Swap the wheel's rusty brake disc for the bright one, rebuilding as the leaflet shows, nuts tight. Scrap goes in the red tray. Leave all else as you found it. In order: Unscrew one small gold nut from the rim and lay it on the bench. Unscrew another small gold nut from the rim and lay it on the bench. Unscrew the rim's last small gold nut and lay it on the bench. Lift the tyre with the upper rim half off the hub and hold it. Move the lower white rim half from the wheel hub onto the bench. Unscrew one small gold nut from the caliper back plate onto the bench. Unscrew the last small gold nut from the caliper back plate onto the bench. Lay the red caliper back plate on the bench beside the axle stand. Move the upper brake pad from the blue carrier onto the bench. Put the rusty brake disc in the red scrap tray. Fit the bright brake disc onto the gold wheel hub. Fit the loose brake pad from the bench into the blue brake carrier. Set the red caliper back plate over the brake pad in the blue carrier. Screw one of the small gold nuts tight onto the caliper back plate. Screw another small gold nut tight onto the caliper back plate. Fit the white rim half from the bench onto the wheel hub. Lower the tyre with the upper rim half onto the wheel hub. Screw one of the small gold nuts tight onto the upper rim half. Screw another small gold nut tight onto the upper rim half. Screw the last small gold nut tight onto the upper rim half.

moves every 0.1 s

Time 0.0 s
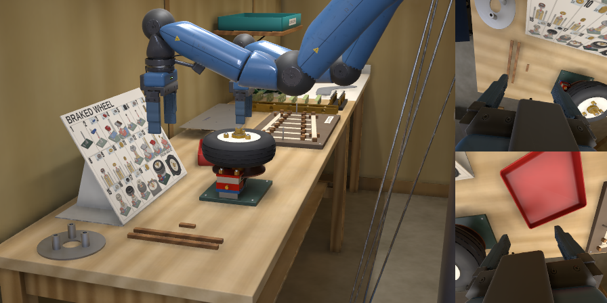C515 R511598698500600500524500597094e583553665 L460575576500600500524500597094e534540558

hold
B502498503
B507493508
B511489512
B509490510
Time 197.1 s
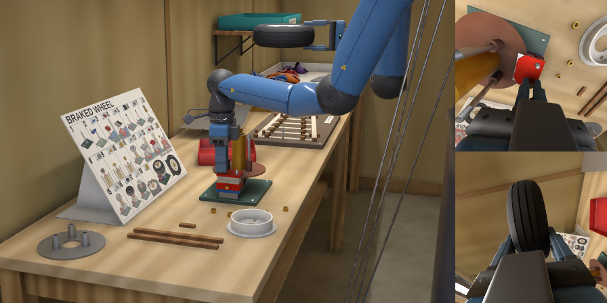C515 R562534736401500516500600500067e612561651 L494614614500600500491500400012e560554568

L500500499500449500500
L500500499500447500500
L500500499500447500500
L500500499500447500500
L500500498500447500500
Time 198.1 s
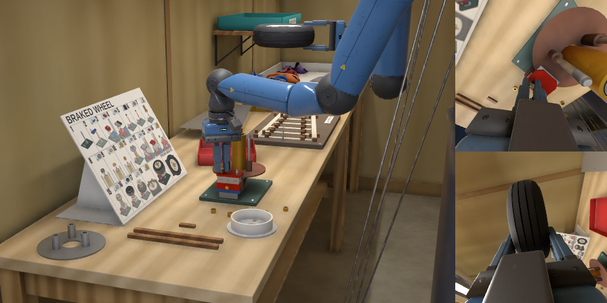C515 R562535736401500516500600500067e612561651 L494614614500600500594500534012e560554569

L501500498500447500500
L501500498500447500500
L501500498500447500500
L501500498500447500500
L501500498500447500500
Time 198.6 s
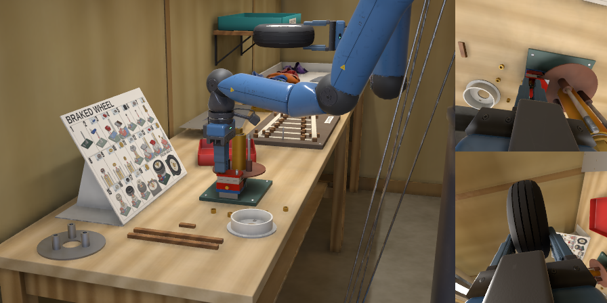C515 R562535736401500516500600500067e612561651 L494613614500600500522500598012e560554568

L501500499500447500500
L501500499500447500500
L501500499500447500500
L501500499500447500500
L501500499500446500500
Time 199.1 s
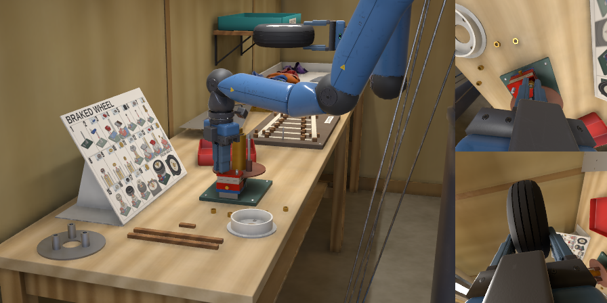C515 R562534736401500516500600500067e612561651 L494613614500600500429500571012e560554568

L501501499500447500500
L501501499500447500500
L501501499500447500500
L501501499500450500500
L501501499500469500500
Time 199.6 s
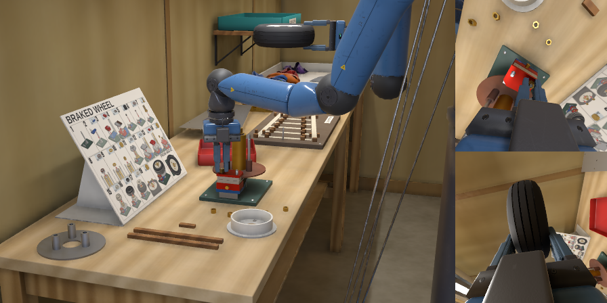C515 R562534736401500516500600500067e612561651 L494613614500600500401500484012e560554568

L500501499500489500500
hold
hold
L500501499500501500510
L500501499500501500506
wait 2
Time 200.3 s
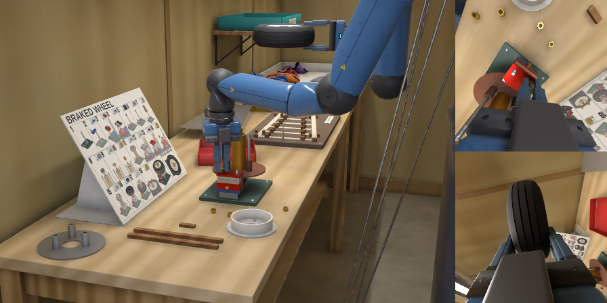C515 R562534736401500516500600500067e612561651 L494613614500600500402500480012e560554569

hold
hold
hold
L501498499
L501498499500504500500
